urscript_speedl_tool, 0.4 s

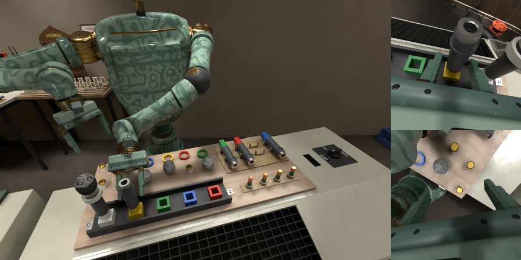R -359 356 463, 18 98 -11, -53 0 -85, 100. L -203 441 308, 18 53 -83, -98 0 -21, 49. Base. Camera 523, -2 58 82, 100 4 0

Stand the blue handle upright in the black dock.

speedl(in_tool([0.066, -0.121, 0.134, -0.01, -0.01, 0.00]), a=5) # right
rq_move(70) # right
speedl(in_tool([-0.027, -0.163, -0.095, 0.01, -0.46, -0.01]), a=5) # left
rq_move(141) # left
set_base([0.000, 0.000, 0.000])
